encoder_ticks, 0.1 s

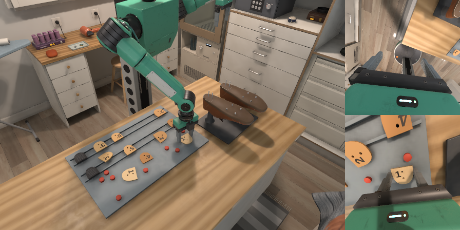R joints -63 138 25 93 -65 46 -133, 584 -388 24, 1 0 -100, 31 95 0, 59. L joints 121 46 -89 119 -59 100 -104, 416 184 371, 0 0 -100, 0 -100 0, 110. Torso joints 633. Base. Camera 985 -1010 797, -46 60 -65, 79 61 0
1332,3616,2332,3112,1305,2566,540,59,3425,2568,1033,3397,1372,3184,861,110,633,0,0,2048

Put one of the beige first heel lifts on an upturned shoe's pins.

1337,3614,2331,3114,1306,2570,539,49,3425,2567,1032,3397,1372,3184,861,110,633,0,0,2048
